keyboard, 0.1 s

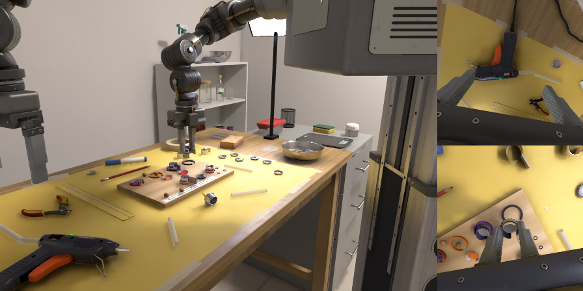R -100 286 970, 0 100 0, 82 0 58, 25. L -320 172 468, 0 100 0, -89 0 46, 110. Base. Camera 357, 0 28 96, 100 0 0

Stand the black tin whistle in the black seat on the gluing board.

R> w2 e2 x4
